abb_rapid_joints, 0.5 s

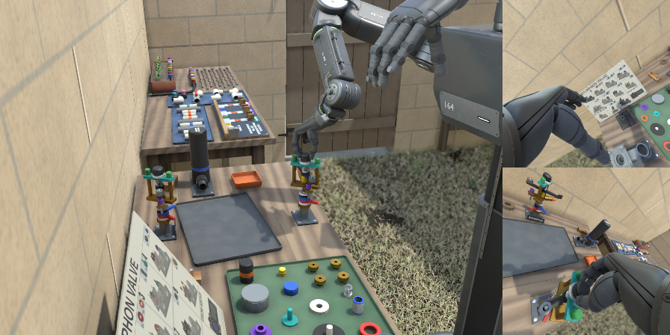R joints 119 33 -138 126 69 -81 148, 443 -210 1048, 0 1 -100, 55 -83 -1, 20, tips 9 22 105, 20 55 105, 4 55 105, -9 36 47, -18 35 43. L joints 153 52 -131 84 108 -72 24, 541 341 1389, 0 0 -100, -100 0 0, 81, tips 13 10 103, 18 -89 104, 3 -90 105, -11 -90 102, -24 -88 86. Torso joints 836. Base. Camera 904 849 1522, -26 -88 -40, -96 29 -3
T_ROB_R: MoveAbsJ [118.7,33.3,-138.0,126.2,69.2,-81.0,148.2], vmax, fine, tool0;
T_ROB_R: g_MoveTo 19.9;
T_ROB_R: Set_thumb [9.5,22.4,104.5];
T_ROB_R: Set_index [19.8,55.1,105.3];
T_ROB_R: Set_middle [4.4,54.7,104.7];
T_ROB_R: Set_ring [-8.9,36.2,47.3];
T_ROB_R: Set_little [-18.3,34.9,42.8];
T_ROB_L: MoveAbsJ [152.8,52.2,-131.1,84.4,108.2,-72.3,23.7], vmax, fine, tool0;
T_ROB_L: g_MoveTo 80.6;
T_ROB_L: Set_thumb [12.6,10.3,103.3];
T_ROB_L: Set_index [17.7,-89.0,104.3];
T_ROB_L: Set_middle [3.3,-89.5,105.3];
T_ROB_L: Set_ring [-10.5,-90.1,102.1];
T_ROB_L: Set_little [-23.6,-87.9,85.7];
Set_torso [836.1];
Set_base [0.0,0.0,0.0];

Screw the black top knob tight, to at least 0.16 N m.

T_ROB_R: MoveAbsJ [119.4,31.0,-138.6,124.2,72.7,-81.0,150.0], vmax, fine, tool0;
T_ROB_R: g_MoveTo 4.7;
T_ROB_R: Set_thumb [19.2,42.0,98.6];
T_ROB_R: Set_index [18.6,46.6,103.0];
T_ROB_R: Set_middle [4.4,46.3,101.9];
T_ROB_R: Set_ring [-9.1,36.4,47.2];
T_ROB_R: Set_little [-18.0,34.9,42.8];
T_ROB_L: MoveAbsJ [152.5,52.0,-131.0,84.1,108.3,-72.2,23.5], vmax, fine, tool0;
Set_base [0.0,-0.1,0.0];
